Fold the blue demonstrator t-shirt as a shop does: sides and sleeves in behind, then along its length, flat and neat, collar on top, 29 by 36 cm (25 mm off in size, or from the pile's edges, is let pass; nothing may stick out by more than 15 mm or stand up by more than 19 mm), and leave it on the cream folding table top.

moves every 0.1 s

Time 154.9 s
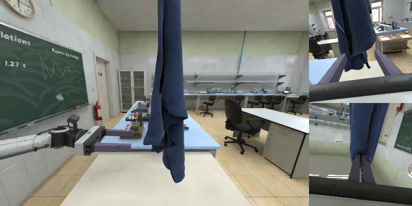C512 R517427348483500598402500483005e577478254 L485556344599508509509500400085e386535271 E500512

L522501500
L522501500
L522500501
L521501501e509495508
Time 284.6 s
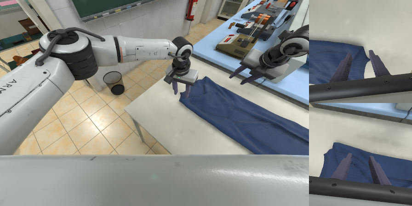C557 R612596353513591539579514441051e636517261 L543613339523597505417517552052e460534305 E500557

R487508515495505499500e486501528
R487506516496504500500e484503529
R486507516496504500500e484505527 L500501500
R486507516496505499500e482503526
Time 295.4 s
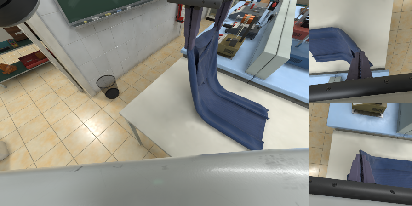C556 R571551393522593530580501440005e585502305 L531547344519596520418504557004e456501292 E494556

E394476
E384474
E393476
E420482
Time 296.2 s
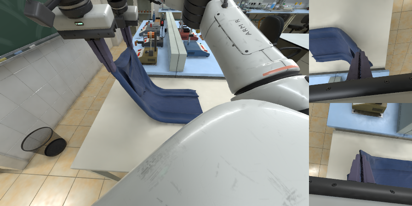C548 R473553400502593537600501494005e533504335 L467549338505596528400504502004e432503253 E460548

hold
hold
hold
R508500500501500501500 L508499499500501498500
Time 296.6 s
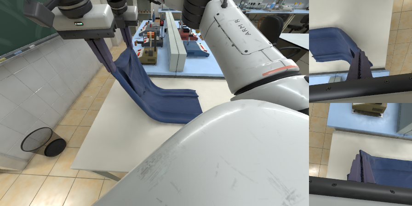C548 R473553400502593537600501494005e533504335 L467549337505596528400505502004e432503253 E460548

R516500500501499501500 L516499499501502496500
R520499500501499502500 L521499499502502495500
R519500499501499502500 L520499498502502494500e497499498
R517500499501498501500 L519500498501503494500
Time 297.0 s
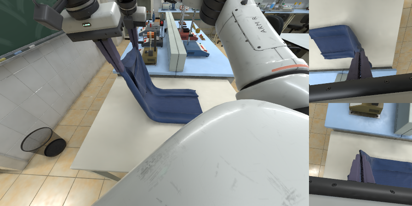C548 R481553400499592540600503496005e545503337 L475549337513595530401512506004e432503253 E460548

R517500499501499501500 L519499498501503495500
R518500499502499501500e525496500 L521499499502502495500
R519500499502499501500 L520499499502502495500
R518499499501499501500 L520499498502502494500
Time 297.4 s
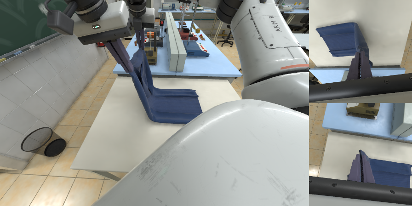C548 R489553400496591542600505497005e556502338 L484549336522592531402520510004e431504253 E460548

R518500499501499501500 L520500498501502494500
R518501499501499501500 L519501499501502495500
R518502500501499502500 L519501499501502496500
R517503500502499502500 L519502499501502497500
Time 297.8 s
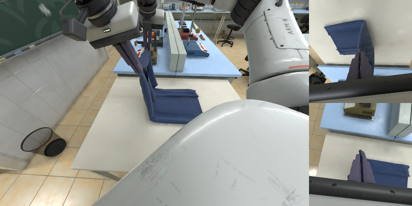C548 R497554400493590544600508499005e567504337 L493549336529590532404526513004e432506254 E460548

R516503499502499501500 L520503498501502497500
R517503499502499501500 L520503498501502496500
R517503499 L519502499501502496500
R517504499501499501500 L519503499501502497500
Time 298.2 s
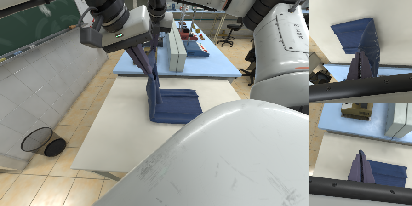C548 R504555399491588546600510501005e576507336 L501550335534588533406531516004e433508255 E460548

R517504500502499502500 L519504499501502497500
R517504500502499502500 L519504498501502496500
R515503499502499501500 L518503499501501496500
R509502499 L511501499
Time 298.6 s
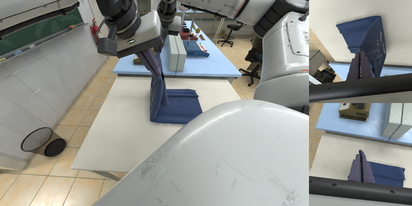C548 R511557399488587549599512502005e585511335 L509552335539586533408535518004e435510257 E460548

hold
L499500500500501500500
L499500500
hold
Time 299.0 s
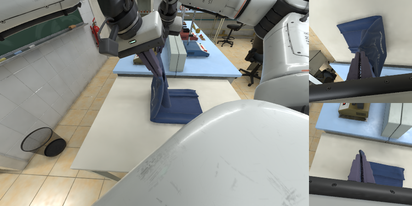C548 R511557399489587548599512502005e586511335 L509552335539586533408535519004e435510257 E460548

hold
hold
R499500500 L499500500
R498500500 L498500500500499500500 B500500499
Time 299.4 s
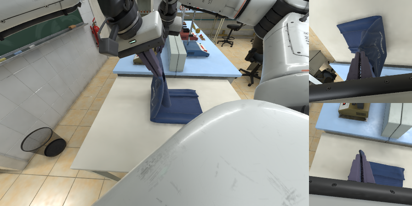C548 R511557399489587548599512502005e585511335 L509552335539586533408535519004e435510257 E460548

B500500497
R498500500 B500500496
R497500500500499501500 L499500500 B500500495
R495500500 L497500500 B500500493
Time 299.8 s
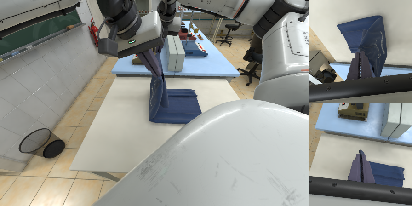C548 R510557399488587548599512503005e585511335 L509552335539586533408535518004e435510257 E460548

R494500500500499500500 L495500499500499500500 B500500492
R492500500 L495500499500498500500 B500500491
R490499499500498500500 L494500499 B500500489
R489499499 L492500499500499500500 B500500488
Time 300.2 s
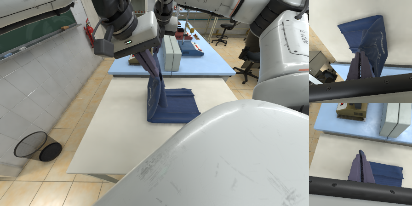C548 R506557399487587548599512505005e582510336 L506552335538586534408535516004e433509256 E460548

R488500499500498500500 L491500499500498500500 B500500487
R485501499500497500500 L491500499500497500500 B500500486
R483500499501497500500 L490499499500497500500 B500500485
R483499499501497501500 L489499499500498500500 B500500483
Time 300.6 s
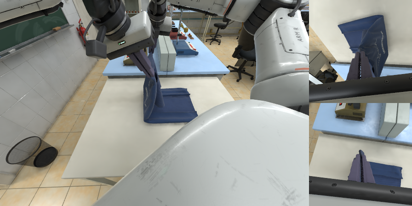C548 R500557398486587548599512508005e578509337 L502552334537586536407534513004e430509254 E460548

R482499498500497501500e488493501 L488500498500497500500 B500500482
R480500498500497500500 L487501498500497500500 B500500482
R478500497500496500500 L486500498500497500500 B500500481
R477500496500496500500 L485500498499496500500 B500500480
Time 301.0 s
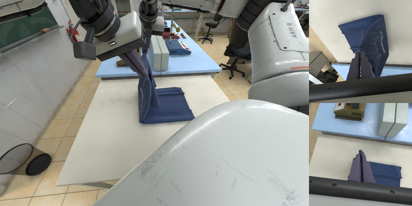C548 R490557397483587547598512514005e571506338 L496552333535586537406535508004e425509251 E460548

R477500497500496500500 L486500497499496500500 B500500479
R476500496500496500500 L485499496500496500500 B500500479
R475500495500496501500 L483499496500496500500 B500500478
R474500495501496501500 L483500496500496500500 B500500477
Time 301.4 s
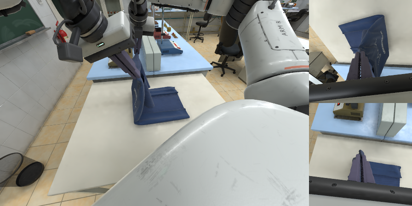C548 R479557395480587546597512520005e563505339 L489552332532586539406534502004e421508248 E460548

R473499494501495500500 L484500496500496500500 B500500477
R473500494500495500500 L483500495500496500500 B500500477
R472500493500496500500 L482500494500496500500 B500500476
R472500492500496500500 L482500494500496500500 B500500475
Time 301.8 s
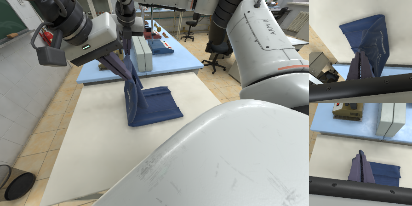C548 R469557393477587545596512525005e555505339 L482552330530586541406534496004e416508245 E460548

R472500492500495500500 L482500494500495500500e489496488 B500500475
R472499491500495501500 L482500494500495500500 B500500476
R471499490500495501500 L482499493500495500500 B500500476
R471500490501495500500 L481500492500495500500 B500500476
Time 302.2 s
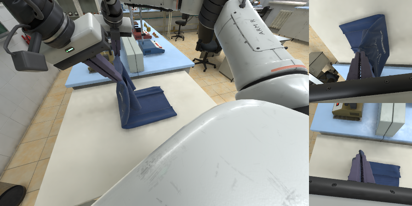C548 R455557388474587542594512533005e544505338 L473552326526586544407534488004e411507238 E460548

R471500490501495500500e477497495 L482500492500496500500 B500500476
R472500489500495500500 L482500493499496500500 B500500476
R473499488500495500500 L483500492499495500500 B500500476
R473500488500495501500 L483500492500495500500 B500500476
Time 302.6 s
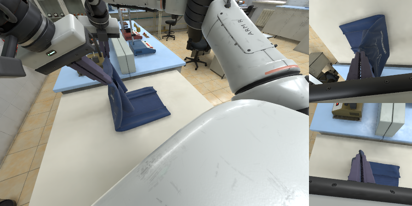C548 R442557383471587540591512540005e534504336 L465552323523586545408534482004e406507233 E460548

R473500488500495501500 L483500491500495500500 B500500477
R474500487500495500500 L483500491500495500500 B500500478
R474500487500496500500 L484500491500496500500 B500500478
R475499487500496500500 L485500491500496500500 B500500478
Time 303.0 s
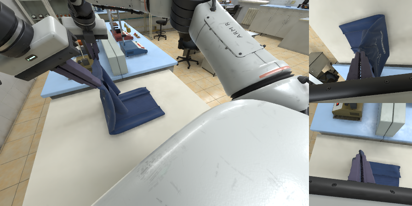C548 R431557377468587538588512546005e525506333 L458552319520586547409535475004e402507227 E460548

R476499487501495501500 L485499491500496500500 B500500479
R477500487501495501500 L485500491500496500500 B500500481
R477500487500496500500 L486500491500496500500 B500500482
R478500487500496500500 L487500491500496500500e494497486 B500500482
